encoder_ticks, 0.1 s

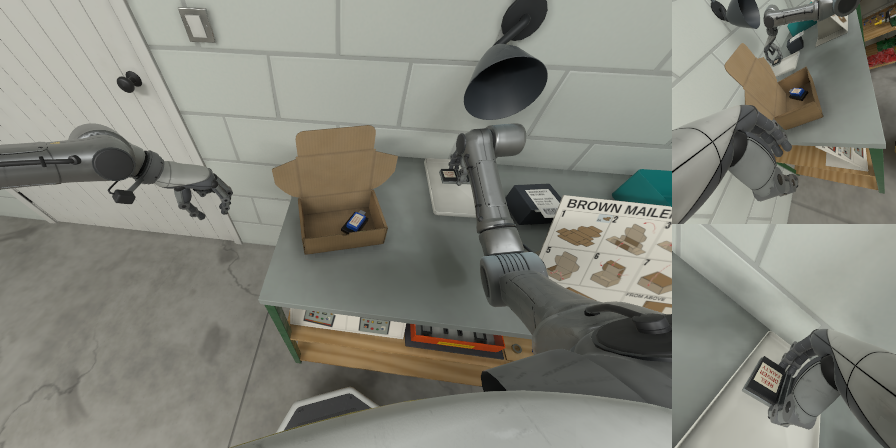R joints 28 29 13 79 18 -75 6, 697 -557 863, 2 0 -100, 96 -28 2, 50, tips 13 17 134, 26 84 135, 7 84 135, -11 46 60. L joints 82 67 -92 113 104 -33 -21, 609 176 965, 0 0 -100, -29 96 0, 34, tips 14 -25 134, 25 -76 136, 7 -76 135, -11 -43 72. Torso joints 749. Base. Head -13 51. Camera 131 -18 1442, 61 -14 -78, -23 -97 0
2370,2376,2201,2942,2248,1198,2121,50,13,17,134,26,84,135,7,84,135,-11,46,60,2986,2814,999,3330,3230,1668,1810,34,14,-25,134,25,-76,136,7,-76,135,-11,-43,72,749,0,0,2048,1899,2628

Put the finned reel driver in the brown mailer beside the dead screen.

2308,2352,2205,3100,2253,1107,2126,34,15,43,129,24,71,133,7,71,132,-11,47,60,2986,2813,999,3329,3230,1668,1809,34,15,-25,134,25,-76,136,7,-76,135,-11,-43,72,749,0,0,2048,1900,2628
